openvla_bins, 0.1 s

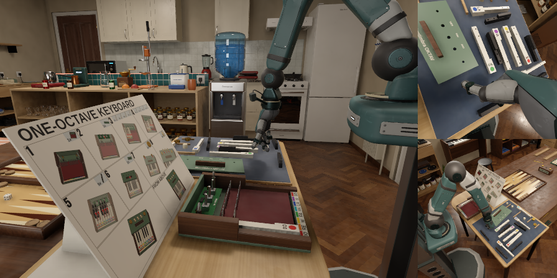R 207 32 862, 17 93 -33, -22 37 90, 0, tips 75 40 109, 21 49 122, 5 40 64. Base. Camera 341, -1 -96 -28

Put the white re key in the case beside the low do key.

133 123 146 128 140 131 0 128 128 128 128 128 128 128 128 128 128 128 128
